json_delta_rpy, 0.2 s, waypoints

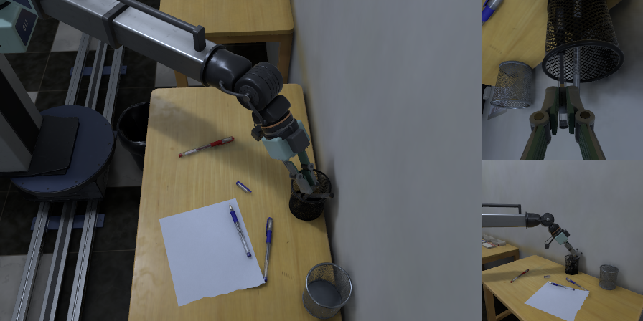R 855 -600 130, 43 -48 -77, 74 67 0, 8. Base. Camera 706 -1044 880, 2 56 -83, 100 -4 -1

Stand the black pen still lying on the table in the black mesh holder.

{"arm": {"position": {"x": -0.3, "y": -0.3, "z": -7.1}, "rotation": {"roll": 0.1, "pitch": 0.0, "yaw": 0.0}, "grip": 0.00}, "base": {"forward": 0.0, "left": 0.1, "turn_left": 0.0}}
